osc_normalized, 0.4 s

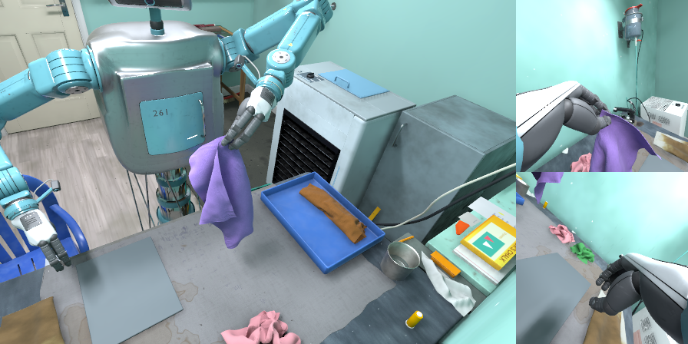R 365 -388 144, 32 14 -94, 93 16 34, 25, tips 15 27 124, 21 67 125, 4 67 125. L 498 -7 471, 2 -69 -72, -88 33 -34, 0, tips 17 -44 122, 23 -57 126, 4 -52 124. Base. Camera 945 -253 814, -62 46 -64, 53 84 9

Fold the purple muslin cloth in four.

[0.016, 0.201, 0.005, -0.249, -0.003, 0.191, 0.29, -0.001, -0.034, 0.000, 0.000, 0.025, 0.000, 0.000, 0.025, 0.000, 0.000, 0.000, 0.000, 0.000, 0.000, 0.000, 1.00, 0.000, 0.000, 0.000, 0.000, 0.000, 0.000, 0.000, 0.000, 0.000, 0.000, 0.000, 0.000]
